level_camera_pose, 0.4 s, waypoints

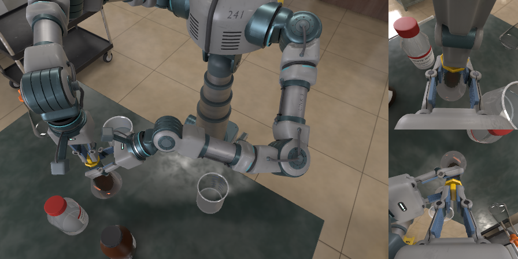R -229 536 300, 0 100 1, -99 0 -11, 9. L -234 590 298, -88 45 -17, -20 -2 98, 31. Base. Camera 1553, 3 81 58, 100 -4 0
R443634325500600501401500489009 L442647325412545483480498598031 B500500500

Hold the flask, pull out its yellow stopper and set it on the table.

R443632325500600501400500497001 L442649325412545484480498598000
